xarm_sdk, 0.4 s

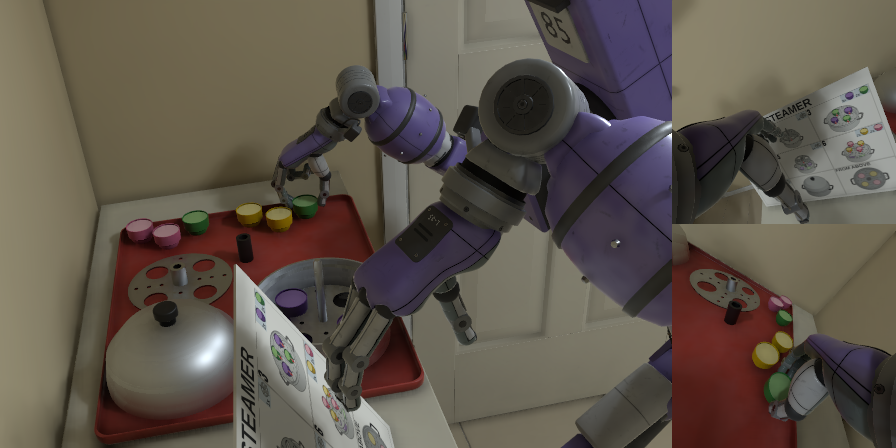R 355 -557 36, 0 0 -100, 87 -50 0, 40, tips 15 18 124, 24 74 125, 6 73 125, -10 40 66. L 520 143 275, 0 0 -100, -100 0 0, 96, tips 15 12 123, 21 -106 124, 4 -106 125, -13 -107 122. Base. Camera 738 577 693, -31 -80 -51, -91 40 -7
right.set_servo_cartesian([355.3, -557.3, 35.8, -180.0, 0.1, 60.3])
right.set_gripper_position(358)
right.move_thumb(15.4, 18.1, 124.4)
right.move_index(23.7, 74.0, 125.2)
right.move_middle(5.8, 73.1, 125.5)
right.move_ring(-9.9, 40.4, 65.8)
left.set_servo_cartesian([520.0, 143.1, 274.8, 180.0, 0.0, -90.0])
left.set_gripper_position(850)
left.move_thumb(15.1, 12.0, 123.1)
left.move_index(21.1, -106.1, 124.1)
left.move_middle(4.0, -106.2, 125.3)
left.move_ring(-12.5, -106.9, 121.5)
base.move(0.0, 0.0, 0.0)

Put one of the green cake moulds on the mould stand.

right.set_servo_cartesian([355.4, -556.3, 48.7, -180.0, 0.1, 60.0])
right.set_gripper_position(217)
right.move_thumb(15.4, 31.0, 122.2)
right.move_index(23.0, 68.6, 124.5)
right.move_middle(5.8, 67.6, 123.9)
right.move_ring(-9.9, 40.5, 61.4)
left.set_servo_cartesian([519.7, 143.1, 275.0, 180.0, 0.0, -90.0])
left.move_index(21.2, -107.0, 123.5)
base.move(0.1, 0.0, 0.0)
